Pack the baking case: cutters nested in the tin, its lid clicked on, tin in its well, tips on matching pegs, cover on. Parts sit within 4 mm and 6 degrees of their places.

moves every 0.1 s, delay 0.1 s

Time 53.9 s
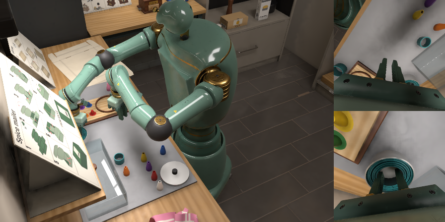C542 R394767492495598480597500477027e423714572 L449742500500600500446500416015e490700443

R501498500 L501499502500501501500
R500494500 L500500510502504502500
R500488500 L500501521503508504500
R500479500 L500503532503509505500
R500473503 L500506542504509505500e483517521
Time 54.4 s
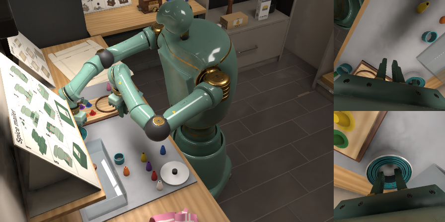C542 R394763492495598480597500477028e422713571 L448742507496600503439500421015e489702444

R496477517 L500509548504509505500e481521527
R491486532500500500481 L500511550504509505500e482520530
R488492543 L500511551505510504500e484520532
R488496549 L500512551505510504500e486523533
R488499550 L500513550505509504500e488524535
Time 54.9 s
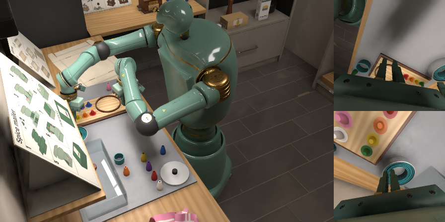C542 R390754507495598479597500477007e417709584 L448747533490599512426500433015e479711459

R487500550 L500514550505509504500e491525535
R487501551 L500514550506509504500e494526536
R487502551 L500514549506509504500e497526536
R487502551 L501512543506509504500e501524532
R487502550 L501510536506509504500
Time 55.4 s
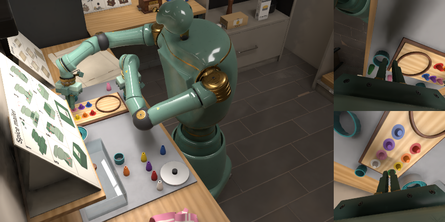C542 R383755533495598479597500477007e414711609 L447755560486596523416501447015e474724479

R487503550 L501507526505507504500
R487504548 L500504516503505502500
R489505543 L500502507502503501500
R492504535
R494503525501500500500
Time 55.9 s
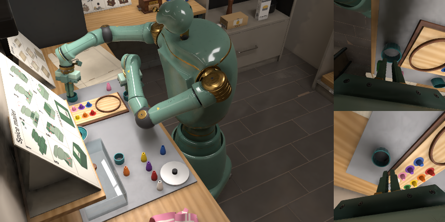C542 R376757559495598479597500477007e417711629 L448758570485594531411500455015e475731488

R496502515
R498501507
R500500502
hold
hold
L499506501
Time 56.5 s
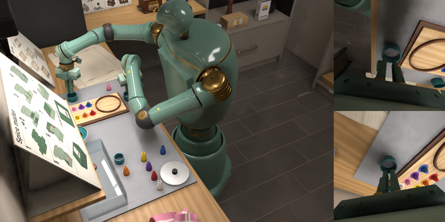C542 R374758564495598480597500477007e419711634 L447758569485594531411500455015e476731488

L497513501
L498517500
L500518500
L501514500
L501509500500500500517
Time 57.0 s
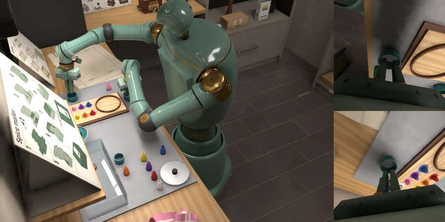C542 R374758564495598480597500477007e419711634 L447766570485594531411500455015e478736488

L501505500e504507502
Le502505502
hold
hold
L500497500
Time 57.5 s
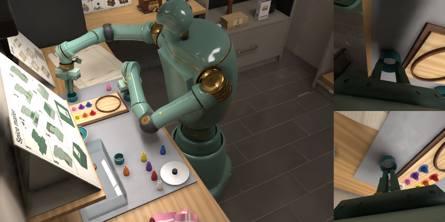C542 R374758564495598480597500477007e419712634 L447768570485594531411500455031e479738489

L500492500
L500482501
L499476498500499501500
L491477487500492500500
L482482474500485500500
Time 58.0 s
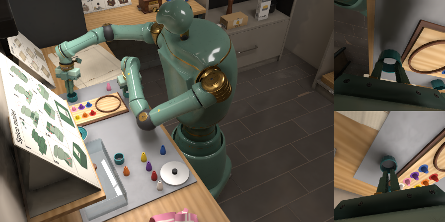C542 R374758564495598480597500477007e419712634 L446760569484594530412500453031e477734488

L474486463500482500500e500489477
L469490457500481500500e503492476
L468493455500481500500e504493476
L468495455500481500500e504493477
L468496455500481500500e504494480
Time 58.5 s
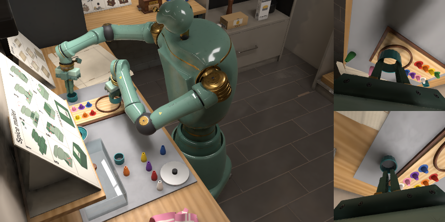C542 R374758564495598480597500477007e419711634 L431754547475594523433500426031e477728476

L467497454499481500500e504494483
L468498454499481500500
L468498454500481501500
L468499455500481501500
L469500454499481500500
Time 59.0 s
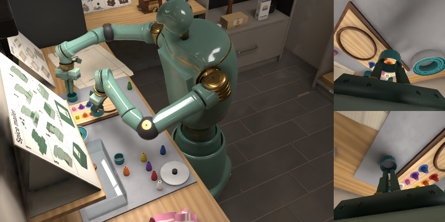C542 R374758564495598480597500477007e419711634 L413753522468594513463501407031e479724467

L469500455499481500500
L469501455500481501500
L473502460500481501500
L478502467499482501500
L484502478499485501500
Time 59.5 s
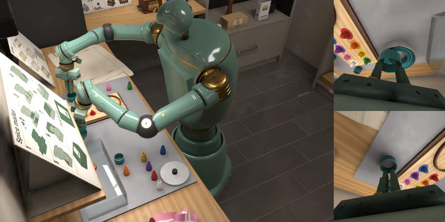C542 R374758564495598480597500477007e419711634 L397754498467594501498501400031e478720465

L491502487499489501500
L496500494
hold
L500499500500500500500
hold
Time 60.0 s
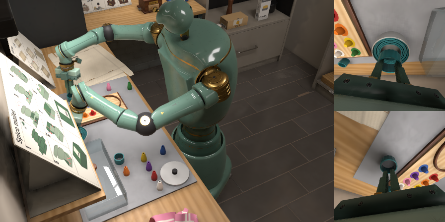C542 R374758564495598480597500477007e419711634 L393755493466594496511500401031e477718467

hold
L501503500
L501506500
L501509500
R501501500 L501512500
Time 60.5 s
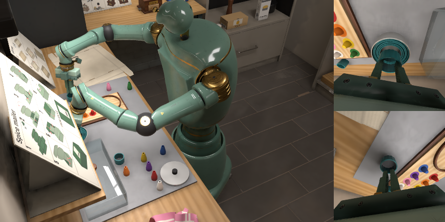C542 R374758564495598480597500477007e419711634 L393757492466594496511500401031e477719467

R501506502 L501514500
R502512503 L500514500
R502516502 L500513501
R501517501 L501511501
R500515501 L501509500
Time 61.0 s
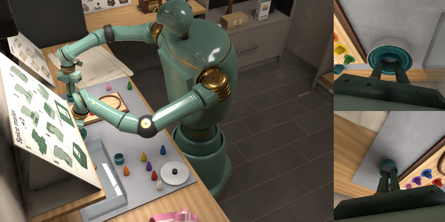C542 R374764565495598480597500477007e420714635 L393764493466594496511500401031e478723468

R501510500 L501507500
R501505500
hold
hold
R501499500500500500517 L500500500500500500490
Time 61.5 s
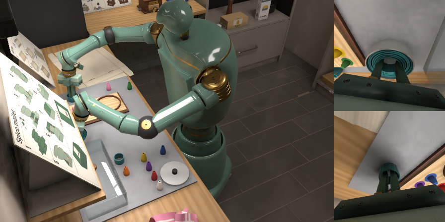C542 R374768565495598480597500477007e420716635 L393767493466594496511500401031e478724468

L500500500500500500490
R500499500
L501499500
L501498500
R501497500 L501494500
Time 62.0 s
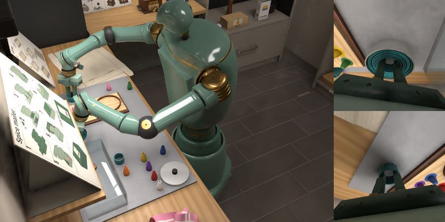C542 R374768565495598480597500477022e420716635 L393767492466594496511500401021e478724468

R501495500 L500489500500500501497
R501491500 L500480500
R501487499 L503472499500500500500
R502483494 L512468494500500499500
R504481487 L523470487500500497488
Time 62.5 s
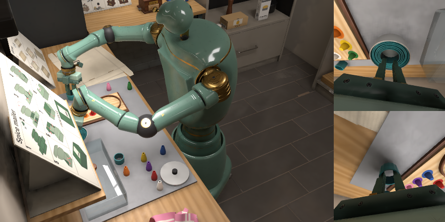C542 R375762564495598480597500477022e420714634 L395755491466594496511500401018e478720465

R507481474 L532470481500500497500
R510482463 L537470479501500497500
R512486457 L540471477501500497500
R512489455 L542475476500500496500
R512492453 L544481475500500496500
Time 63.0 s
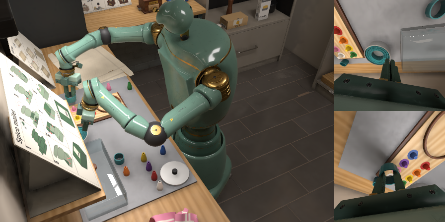C542 R379755547495598480597500477022e416711624 L413741481469595497511500401002e486715450

R513494453 L545487474500500496500
R514496453 L546498474501500496500e535498470
R513497453 L545510475501500496500e538507474
R513499453 L539525478501500496500e537516480
R513499453 L532535483e534522487
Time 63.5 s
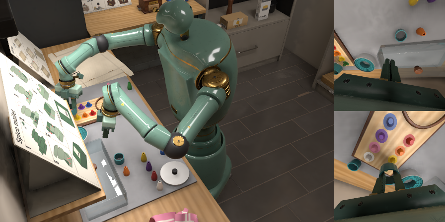C542 R386753521496598480597500477022e414709602 L436740468474596497511500401002e504712433

R512501453 L523538488500500497500e526523493
R512502454 L515534492500500497500e517520498
R511503460 L508526496500500497500
R509503467 L505516499
R506503477 L503507500
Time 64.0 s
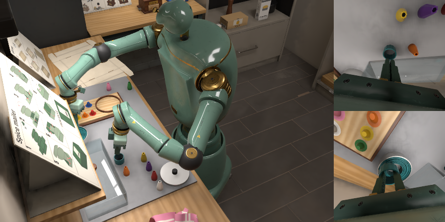C542 R393754497496598481597499477022e418708578 L445757463479598498511500401002e517723430

R504502486
R502500494
hold
hold
hold
